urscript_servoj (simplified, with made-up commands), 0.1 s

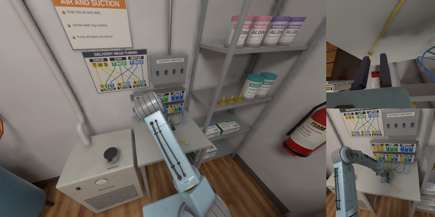R joints -24 48 -31 110 -17 33 94, 538 -76 66, -3 -46 -89, 100 -6 0, 22. Torso joints 532. Camera 24 159 735, 77 -23 -59, -29 -96 0
servoj([-0.4160, 0.8406, -0.5480, 1.9264, -0.3027, 0.5819, 1.6423])
rq_move(175)
set_torso([0.532])

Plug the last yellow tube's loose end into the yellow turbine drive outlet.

servoj([-0.3781, 0.8963, -0.6070, 1.8939, -0.2447, 0.7005, 1.7207])
